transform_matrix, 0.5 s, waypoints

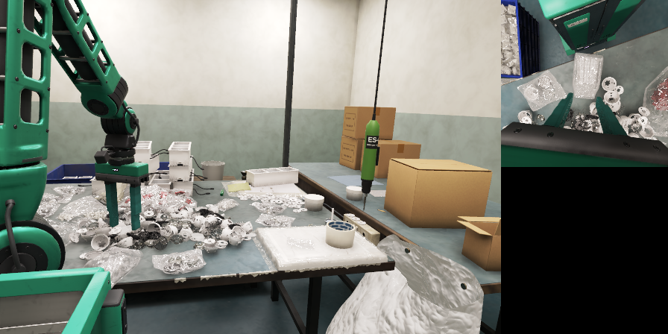R 602 -158 872, 0 0 -100, 45 89 0, 56. Camera -236 -325 1197, 96 -20 -20, -20 -98 3
matrix: -0.892 0.453 -0.004 0.602 0.453 0.892 -0.001 -0.158 0.003 -0.002 -1.000 0.872; gripper: 0.056

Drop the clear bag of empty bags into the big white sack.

matrix: -0.902 0.432 0.003 0.608 0.432 0.902 0.002 -0.159 -0.002 0.003 -1.000 0.775
